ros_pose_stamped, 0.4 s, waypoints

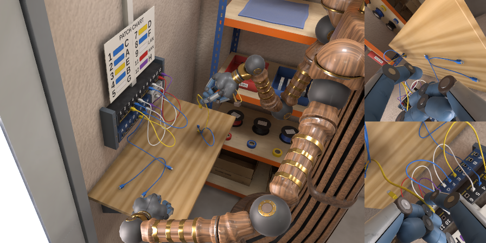R 532 40 325, 66 16 -74, 75 -5 66, 0, tips 0 21 146, 9 1 179, 0 -25 105, -11 1 179. L 553 517 156, 3 -82 -57, -1 57 -82, 0, tips 0 -21 147, 20 0 179, 0 25 104, -20 -1 179. Base. Camera 266 1226 1254, 22 -72 -66, -94 -34 5
right_pose: {position: {x: 0.5317, y: 0.0405, z: 0.3245}, orientation: {x: 0.654, y: 0.664, z: 0.308, w: 0.190}}
right_gripper: {position: 0.0000}
right_thumb: {thumb_x: 0.0000, thumb_y: 0.0210, thumb_z: 0.1458}
right_index: {index_x: 0.0095, index_y: 0.0010, index_z: 0.1788}
right_middle: {middle_x: 0.0001, middle_y: -0.0246, middle_z: 0.1049}
right_ring: {ring_x: -0.0113, ring_y: 0.0010, ring_z: 0.1791}
left_pose: {position: {x: 0.5532, y: 0.5168, z: 0.1564}, orientation: {x: -0.011, y: 0.887, z: -0.462, w: 0.009}}
left_gripper: {position: 0.0000}
left_thumb: {thumb_x: 0.0000, thumb_y: -0.0210, thumb_z: 0.1474}
left_index: {index_x: 0.0197, index_y: -0.0004, index_z: 0.1787}
left_middle: {middle_x: 0.0000, middle_y: 0.0249, middle_z: 0.1041}
left_ring: {ring_x: -0.0197, ring_y: -0.0006, ring_z: 0.1786}
base: {forward: 0.0000, left: 0.0000, turn_left: 0.000}

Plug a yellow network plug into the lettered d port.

right_pose: {position: {x: 0.5317, y: 0.1069, z: 0.3315}, orientation: {x: 0.652, y: 0.667, z: 0.309, w: 0.187}}
right_thumb: {thumb_x: 0.0000, thumb_y: 0.0259, thumb_z: 0.1410}
right_index: {index_x: 0.0063, index_y: 0.0003, index_z: 0.1770}
right_middle: {middle_x: 0.0001, middle_y: -0.0257, middle_z: 0.1114}
right_ring: {ring_x: -0.0101, ring_y: 0.0016, ring_z: 0.1787}
left_pose: {position: {x: 0.5533, y: 0.5167, z: 0.1566}, orientation: {x: -0.009, y: 0.887, z: -0.462, w: 0.013}}
left_thumb: {thumb_x: 0.0000, thumb_y: -0.0257, thumb_z: 0.1397}
left_index: {index_x: 0.0196, index_y: -0.0004, index_z: 0.1788}
left_middle: {middle_x: 0.0000, middle_y: 0.0253, middle_z: 0.1106}
left_ring: {ring_x: -0.0196, ring_y: -0.0005, ring_z: 0.1786}
base: {forward: 0.0000, left: 0.0001, turn_left: 0.000}
